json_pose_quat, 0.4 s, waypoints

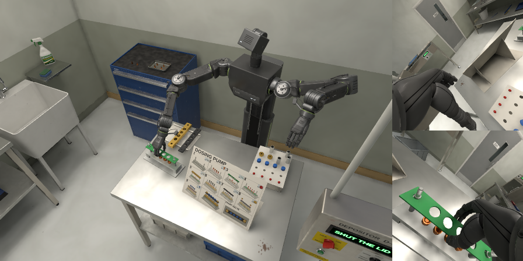R 690 -221 1006, 0 1 -100, 100 8 1, 35, tips 12 14 104, 19 62 105, 6 62 105, -8 36 47, -19 35 43. L 392 413 1303, 0 0 -100, -100 0 0, 81, tips 13 10 103, 18 -89 104, 3 -90 105, -11 -90 102, -24 -88 86. Base. Camera 1252 613 2197, -50 -48 -72, -64 76 -5
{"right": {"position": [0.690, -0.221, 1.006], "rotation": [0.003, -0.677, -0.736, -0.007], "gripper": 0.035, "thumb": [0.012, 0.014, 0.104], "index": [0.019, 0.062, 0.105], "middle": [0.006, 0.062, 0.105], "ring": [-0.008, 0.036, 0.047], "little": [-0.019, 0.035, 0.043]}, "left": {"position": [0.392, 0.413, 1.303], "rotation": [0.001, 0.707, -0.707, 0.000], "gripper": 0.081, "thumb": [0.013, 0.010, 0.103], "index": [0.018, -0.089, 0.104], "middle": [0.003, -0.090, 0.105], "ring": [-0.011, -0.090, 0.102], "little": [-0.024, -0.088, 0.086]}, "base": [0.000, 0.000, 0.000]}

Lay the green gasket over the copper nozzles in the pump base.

{"right": {"position": [0.689, -0.222, 0.991], "gripper": 0.020, "thumb": [0.013, 0.030, 0.101], "index": [0.020, 0.055, 0.104], "middle": [0.005, 0.054, 0.103], "ring": [-0.008, 0.035, 0.047], "little": [-0.018, 0.035, 0.043]}}
